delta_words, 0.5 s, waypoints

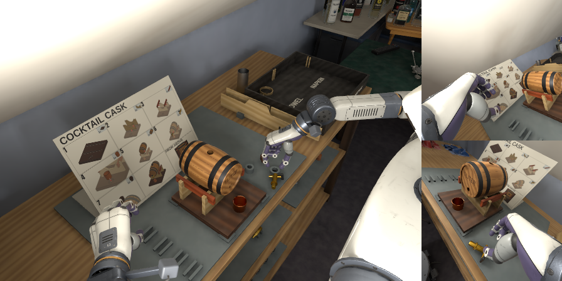R 202 751 737, -7 97 -25, -98 -1 21, 16, tips 15 25 124, 16 69 125, 6 43 74, -10 40 66, -22 40 59. L -158 583 400, 10 76 64, 35 58 -74, 28, tips 15 -25 124, 21 -69 125, 4 -68 125, -13 -69 122, -28 -71 109. Camera 1653, 0 66 75, 100 0 0

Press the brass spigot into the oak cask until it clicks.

R right 10 down 17 away 4 tipnear 1 cw 3 tipright 1 open 1t500500500i500500500m500500500r500500500l501500499 L right 0 open 1t501501500i500500500m500500500r500500500l500500500
